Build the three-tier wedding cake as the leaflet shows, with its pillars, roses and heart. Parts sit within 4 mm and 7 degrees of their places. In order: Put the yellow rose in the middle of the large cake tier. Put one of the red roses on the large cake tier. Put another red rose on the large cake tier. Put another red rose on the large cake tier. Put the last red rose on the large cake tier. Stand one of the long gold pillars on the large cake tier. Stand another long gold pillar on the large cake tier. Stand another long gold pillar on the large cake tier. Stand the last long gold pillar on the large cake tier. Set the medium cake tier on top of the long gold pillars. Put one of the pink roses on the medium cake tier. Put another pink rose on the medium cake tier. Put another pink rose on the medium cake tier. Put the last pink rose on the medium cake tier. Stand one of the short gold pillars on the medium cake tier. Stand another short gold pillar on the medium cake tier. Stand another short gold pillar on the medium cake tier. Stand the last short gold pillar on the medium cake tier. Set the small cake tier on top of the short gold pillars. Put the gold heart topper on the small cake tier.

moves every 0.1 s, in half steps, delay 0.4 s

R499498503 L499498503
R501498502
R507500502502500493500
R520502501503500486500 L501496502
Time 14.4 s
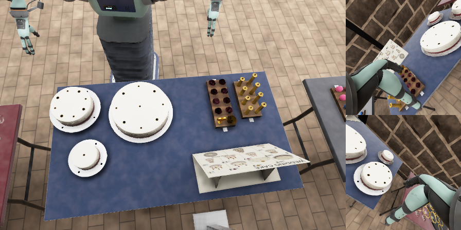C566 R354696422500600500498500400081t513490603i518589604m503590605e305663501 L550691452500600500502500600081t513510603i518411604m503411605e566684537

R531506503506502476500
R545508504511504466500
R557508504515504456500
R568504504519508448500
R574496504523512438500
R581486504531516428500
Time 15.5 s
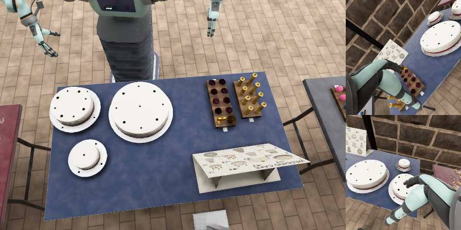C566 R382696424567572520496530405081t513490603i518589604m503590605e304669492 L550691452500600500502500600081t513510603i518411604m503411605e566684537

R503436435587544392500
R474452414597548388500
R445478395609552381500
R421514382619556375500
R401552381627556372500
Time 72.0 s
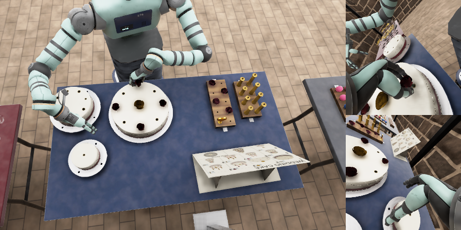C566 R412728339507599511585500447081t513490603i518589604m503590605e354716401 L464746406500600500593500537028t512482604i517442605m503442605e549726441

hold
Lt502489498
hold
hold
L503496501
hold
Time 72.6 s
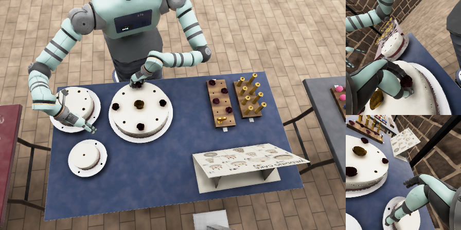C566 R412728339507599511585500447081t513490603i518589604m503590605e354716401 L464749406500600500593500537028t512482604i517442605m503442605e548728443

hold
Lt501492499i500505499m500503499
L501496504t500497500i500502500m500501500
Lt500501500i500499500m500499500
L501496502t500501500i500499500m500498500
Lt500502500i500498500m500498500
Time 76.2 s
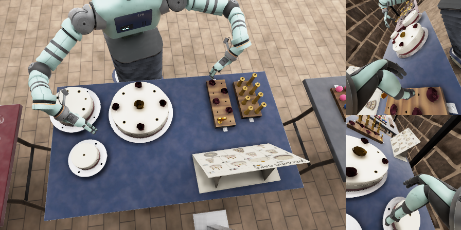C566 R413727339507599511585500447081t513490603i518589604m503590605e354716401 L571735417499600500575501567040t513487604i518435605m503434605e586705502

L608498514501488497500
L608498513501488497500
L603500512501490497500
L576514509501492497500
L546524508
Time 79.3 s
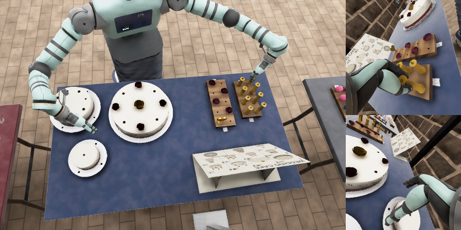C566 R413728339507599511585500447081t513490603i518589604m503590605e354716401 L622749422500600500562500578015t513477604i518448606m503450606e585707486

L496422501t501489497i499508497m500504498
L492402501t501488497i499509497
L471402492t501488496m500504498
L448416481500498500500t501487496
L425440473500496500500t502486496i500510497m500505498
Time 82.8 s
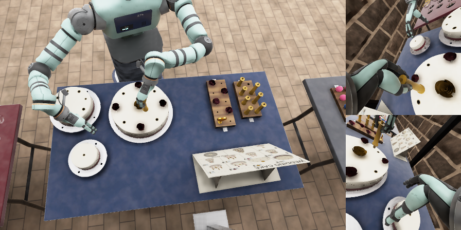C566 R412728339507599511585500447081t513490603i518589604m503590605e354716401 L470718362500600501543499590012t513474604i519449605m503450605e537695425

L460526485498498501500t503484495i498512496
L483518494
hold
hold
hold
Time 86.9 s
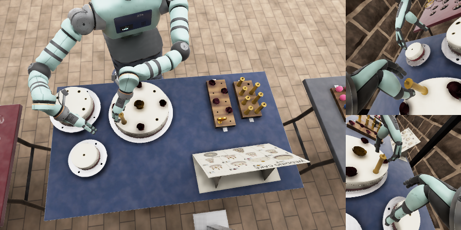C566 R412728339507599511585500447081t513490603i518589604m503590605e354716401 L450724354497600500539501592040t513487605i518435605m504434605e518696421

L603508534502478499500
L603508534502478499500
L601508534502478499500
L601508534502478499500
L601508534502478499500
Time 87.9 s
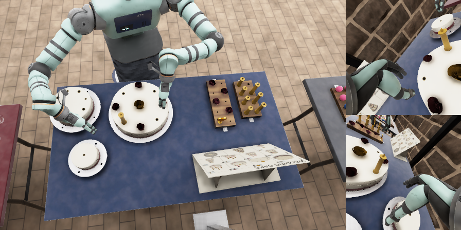C566 R412728339507599511585500447081t513490603i518589604m503590605e354716401 L502723370497600499501501600040t513487605i518435605m504434605e560697439

L600506532501478497500
L600506532502480499500
L600508532502480499500
L600506532499478498500
L600506532499478498500
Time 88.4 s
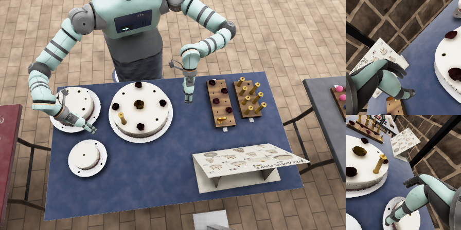C566 R412728339507599511585500447081t513490603i518589604m503590605e354716401 L530725378498600499480500598040t513487605i518435605m504434605e575696456

L598506533502478499500
L598506533502478499500
L598506533499478498500
L600506532499478498500
L600506532502478499500
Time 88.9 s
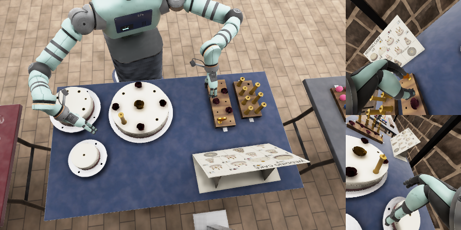C566 R412728339507599511585500447081t513490603i518589604m503590605e354716401 L558728387498600499460500592040t513487605i518435605m504434605e584694475

L598506533502478499500
L598506533501478497500
L598506531499480498500
L598506533499480498500
L598506533501478497500
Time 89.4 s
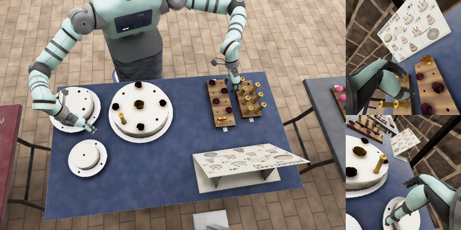C566 R413728339507599511585500447081t513490603i518589604m503590605e354716401 L586731395499600500442499581040t513487605i518435605m504434605e587690489

L598506533501478497500
L593508531499480498500
L569518523499484498500
L538526515499490498500
L515516507
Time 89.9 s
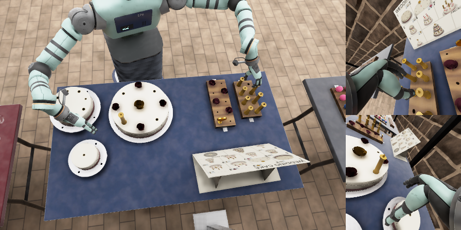C566 R413727339507599511585500447081t513490603i518589604m503590605e354716401 L613733404499600500427500568040t513487605i518435605m504434605e587689495

hold
L498498501
hold
L496502501t500496500i500503500m500503500
L496522500t500494500i500505500m500505500
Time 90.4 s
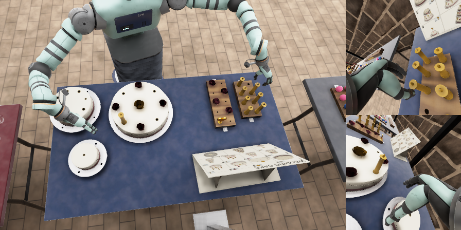C566 R413727339507599511585500447081t513490603i518589604m503590605e354716401 L624738407500600499422500562040t513487605i518435605m504434605e587691495

L497544499i500505500m500505500
L500548500t500495500i500505500m500505500
L498540501t500495500i500505500m500505500
L499520503i500505500m500505500
L499504503500500500500t500495500i500505500m500505500
Lt500495500i500505500m500505500
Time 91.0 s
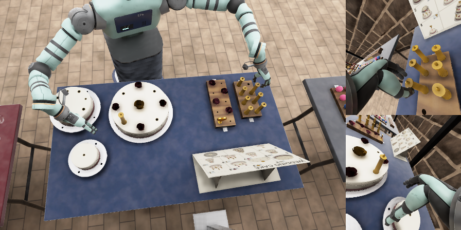C566 R413728339507599511585500447081t513490603i518589604m503590605e354716401 L624745407500600500422500562030t513482605i518440605m504439605e587695494

Li500505500m500505500
Lt500495500i500506500m500505500
Lt500500499i500500499m500503500
Lt500493498i499504498m500501499
Lt501486495i499508497m500503498
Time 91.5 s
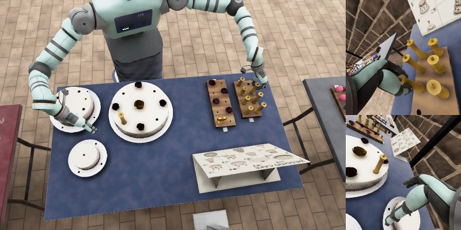C566 R413727339507599511585500447081t513490603i518589604m503590605e354716401 L624749407500600500422500562016t513475605i518447606m504446605e587696494

Lt502481494i499511497m500504498
Lt502483495m500505498
L496494501
Li499511496
L496496501
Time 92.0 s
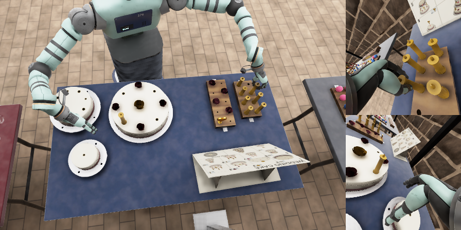C566 R413728339507599511585500447081t513490603i518589604m503590605e354716401 L624749407500600500422500562013t513474604i518449605m504448605e587696494

hold
hold
L499474503
L499446503
L499418503
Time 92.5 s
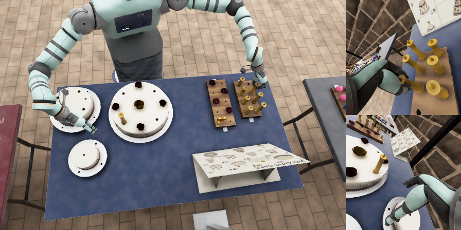C566 R413727339507599511585500447081t513490603i518589604m503590605e354716401 L623749407500600500422500562012t513473604i517449605m503448605e587696494

L494398500
L474398493500502500500
L449412483500506500500
L426440475502508499500
L411464468500510500500
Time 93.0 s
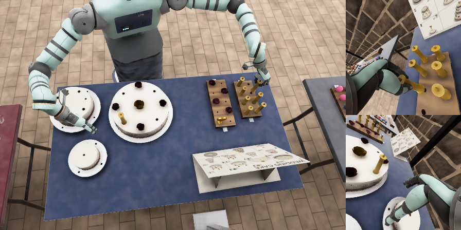C566 R413727339507599511585500447081t513490603i518589604m503590605e354716401 L623736407500600500422500562012t513473604i517449605m503448605e587689495

L403482464501510502500t501484495i500511496
L398492464501512502500
L397496465500512500500
L397496466500512500500
L399496466501512502500
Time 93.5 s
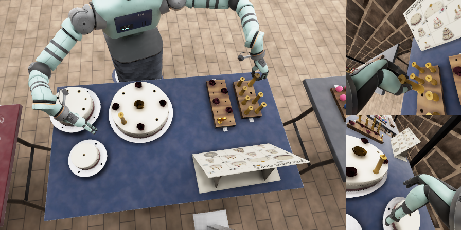C566 R413728339507599511585500447081t513490603i518589604m503590605e354716401 L605719400501600500426501567012t513473604i517449605m503448605e587686490

L400496463499512503500
L398496464498512501500
L397496466500512500500
L399496466500510500500
L398496464501510502500
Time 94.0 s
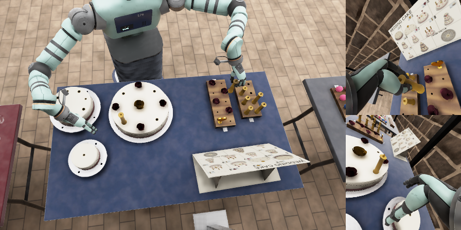C566 R413728339507599511585500447081t513490603i518589604m503590605e354716401 L577719390500600500434500575012t512473605i518449605m503448605e584689476

L398496464501512502500
L399496466498512501500
L399496466498512501500
L401496465498512501500
L399496466498512501500
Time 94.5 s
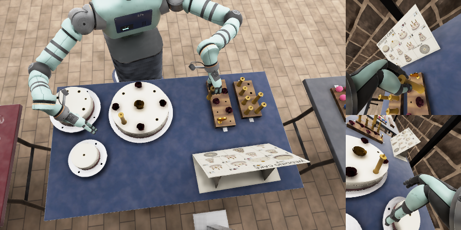C566 R412728339507599511585500447081t513490603i518589604m503590605e354716401 L549719379500600501442500582012t512473605i518449605m503448605e576690457

L399496466500512500500
L401496465501512502500
L401496465499512503500
L400496468498512501500
L405498470498510501500
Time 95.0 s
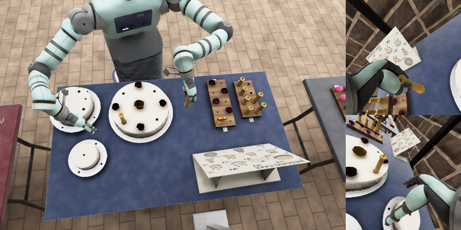C566 R412728339507599511585500447081t513490603i518589604m503590605e354716401 L520718368501600500452500588012t512473605i518449605m503448605e560689438

L429510478498508501500
L456524487498506501500
L483518496
hold
hold
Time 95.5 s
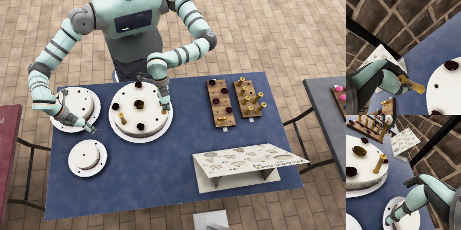C566 R412728339507599511585500447081t513490603i518589604m503590605e354716401 L493719358501600501461500592012t512473605i518449605m503448605e540688426

hold
L501496502
hold
L501510504
L500534504
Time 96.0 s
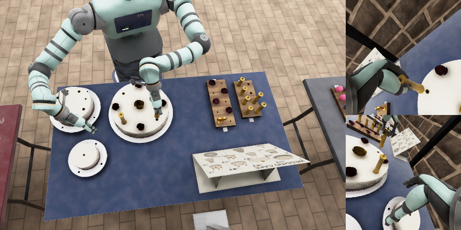C566 R412728339507599511585500447081t513490603i518589604m503590605e354716401 L489722357500600500463500593012t512473605i518449605m503448605e539690426

L497542503
L499534503
L501526504
L501522504
L501516504
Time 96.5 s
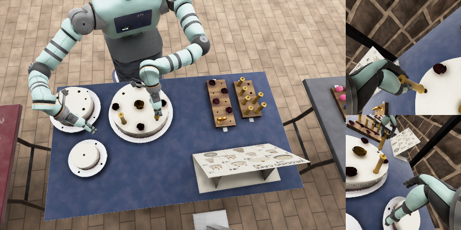C566 R412728339507599511585500447081t513490603i518589604m503590605e354716401 L489729357500600500463500593012t512473605i518449605m503448605e538694426

hold
hold
hold
hold
hold
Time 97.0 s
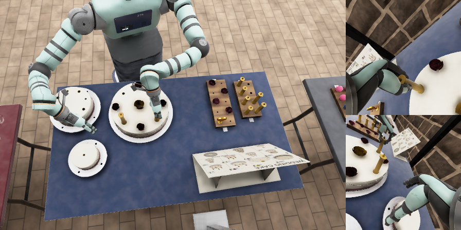C566 R412728339507599511585500447081t513490603i518589604m503590605e354716401 L489735357500600500463500593012t512473605i518449605m503448605e539697426

L503496503
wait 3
Lt501492498i500505499m500503499
L501494504t500499500i500501500m500501500
Lt500501500i500499500m500499500
Lt500501500i500499500m500498500
Lt500502500i500498500m500497500
Lt500502500i500497500m500497500
Lt500508500i500492500m500492500
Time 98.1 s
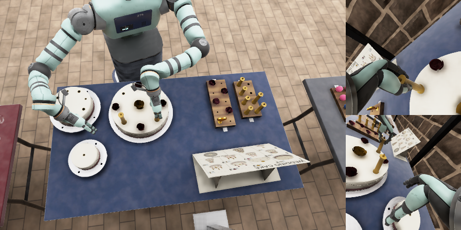C566 R412728339507599511585500447081t513490603i518589604m503590605e354716401 L489734357500600500463500593014t512475605i518448606m503448606e539697426

Lt500511500i500488500m500489500
hold
hold
hold
L501492504
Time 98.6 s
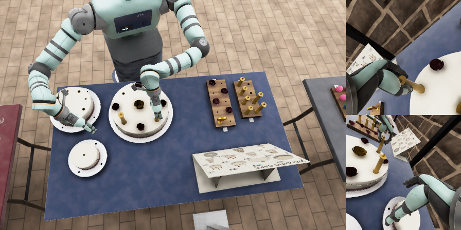C566 R412728339507599511585500447081t513490603i518589604m503590605e354716401 L489734357500600500463500593026t512480605i518442606m503441606e539697426

L501470504t501500500
L506446504
L532442511500494500500
L564452521500490500500
L587474525501486502500
